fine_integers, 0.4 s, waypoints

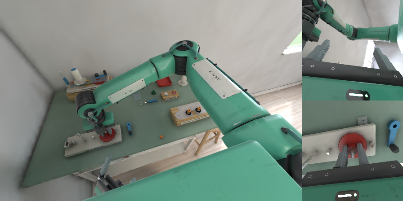R 424 106 45, 1 0 -100, 1 -100 0, 23. L 239 55 97, 48 -52 70, -80 -59 11, 110. Base. Head -17 48. Camera 128 -22 545, 64 -20 -74, -29 -96 0
42392,10570,4475,-31386,-187,-106,2298,23870,5536,9676,9041,-3173,20303,11000,0,0,0,-2956,8384

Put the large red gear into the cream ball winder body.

42361,10531,4488,-31427,14,7,3298,23866,5546,9680,9045,-3181,20303,11000,-2,50,2,-2933,8386
